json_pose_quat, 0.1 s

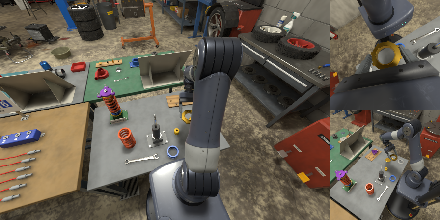R 341 -94 276, -70 21 -68, 29 96 0, 81. Base. Head -16 52. Camera 14 133 802, 60 -17 -79, -27 -96 0
{"arm": {"position": [0.341, -0.094, 0.276], "rotation": [0.397, -0.133, -0.906, -0.060], "gripper": 0.081}, "base": [0.000, 0.000, 0.000], "head": [-0.272, 0.902]}

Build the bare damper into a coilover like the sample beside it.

{"arm": {"position": [0.349, -0.062, 0.315], "rotation": [0.400, -0.162, -0.899, -0.073], "gripper": 0.072}, "base": [0.000, 0.000, -0.001]}
